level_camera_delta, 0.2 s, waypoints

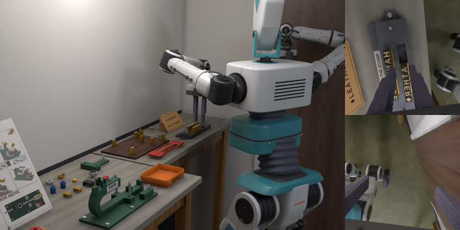R 529 392 2221, 0 100 0, 82 0 57, 128. L 142 567 2203, 0 100 0, 89 0 -46, 26. Base. Camera 632, 1 24 97, 100 -2 0

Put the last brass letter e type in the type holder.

R500500500 L469492477501495502504 B500500500
